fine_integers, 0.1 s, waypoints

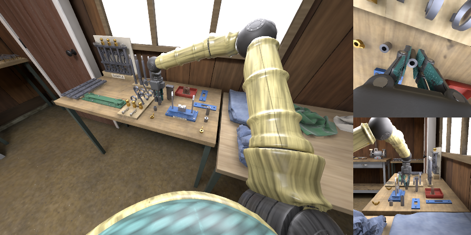R 829 -173 50, 0 0 -100, 76 -65 0, 17. Base. Head -21 42. Camera 128 -31 513, 69 -27 -67, -37 -93 0
82891,-17263,5018,28477,13212,-51,1702,0,0,0,-3746,7386

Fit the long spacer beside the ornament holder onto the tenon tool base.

82244,-17592,8707,28470,13190,-27,785,1,2,0,-3741,7387
